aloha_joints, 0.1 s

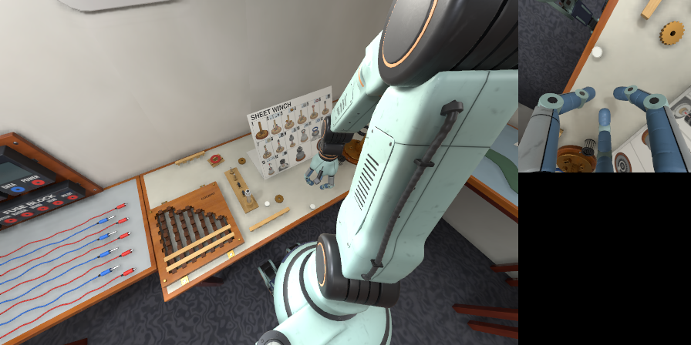R joints 36 11 136 2 32 -39, 223 -193 104, -11 0 -99, 99 4 -11, 30, tips 0 -23 147, 20 11 146, -20 12 146. Torso joints 276. Base. Camera 35 176 693, 48 -27 -83, -48 -88 0
[0.627, 0.197, 2.371, 0.029, 0.556, -0.688, 0.21, 0.000, -0.023, 0.147, 0.020, 0.011, 0.146, -0.020, 0.012, 0.146, 0.276, 0.000, 0.000, 0.000]

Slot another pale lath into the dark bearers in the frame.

[0.789, 0.284, 2.270, 0.048, 0.548, -0.859, 0.21, 0.000, -0.023, 0.147, 0.019, 0.011, 0.146, -0.020, 0.012, 0.146, 0.276, 0.000, 0.000, 0.000]
